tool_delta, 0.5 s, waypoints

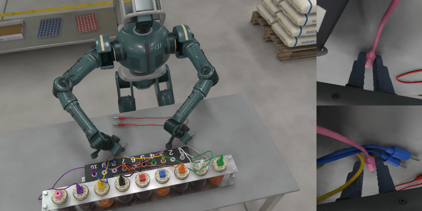R -195 1212 759, 34 87 36, -74 1 67, 22. L 140 1215 822, 40 86 30, -60 0 80, 14. Base. Camera 2050, 0 76 65, 100 1 0

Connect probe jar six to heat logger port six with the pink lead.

R501500495500500500478 L499499499501500500486 B500500500
